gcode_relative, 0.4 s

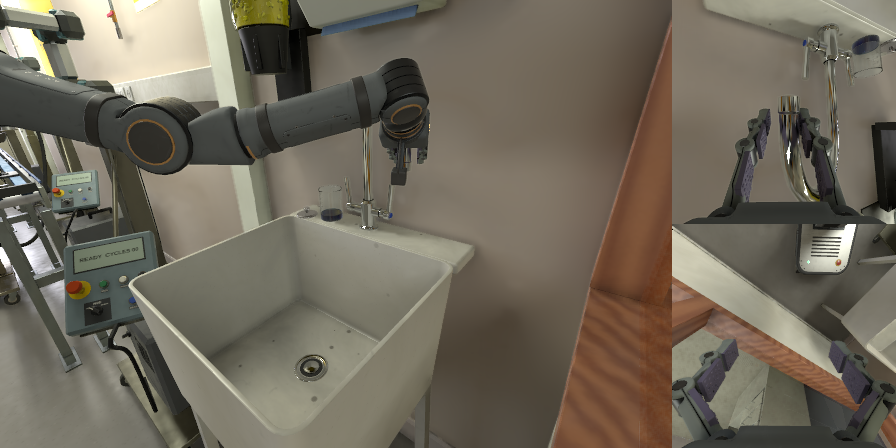R 306 -303 1219, 0 0 -100, 0 100 0, 106. L 695 508 1094, 15 83 -54, -98 18 0, 34. Camera 631 -144 1227, -13 91 -40, 99 12 -6

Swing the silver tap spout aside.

T1 G91 G1 X0.5 Y-0.2 Z-0.2
T2 G91 G1 X-3.8 Y-7.5 Z-1.9 A-0.7 B0.4 C-1.2 S74.4
